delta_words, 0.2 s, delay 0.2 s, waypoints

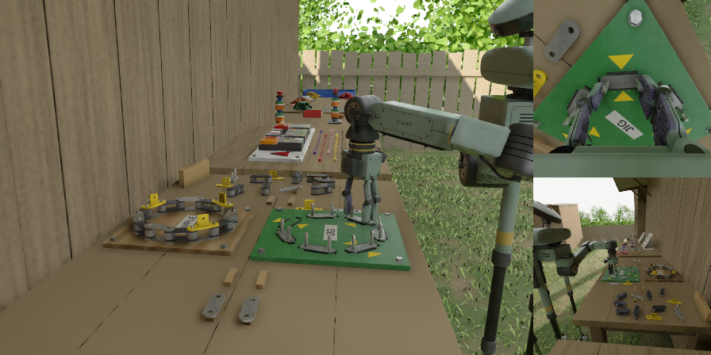R 226 370 1116, 0 100 0, 62 0 -78, 57. Base. Camera 412, 0 25 97, 100 0 0

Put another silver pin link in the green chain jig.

R down 1 close 10 B500500500
